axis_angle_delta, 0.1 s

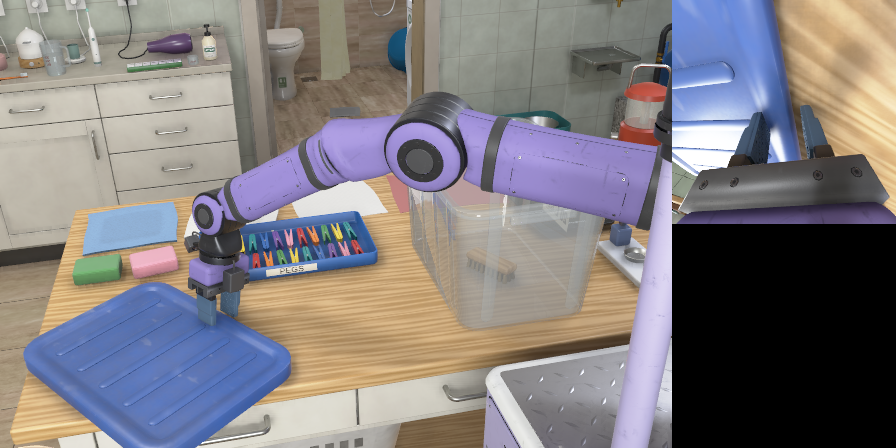R 716 629 28, -11 15 -98, 60 -78 -18, 39. Camera -353 589 744, 87 -15 -47, -19 -98 -5

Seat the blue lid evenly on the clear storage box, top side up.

position: -0.1 0.0 -0.3; rotation: -0.66 -0.74 0.08 0.5; gripper: 0.5
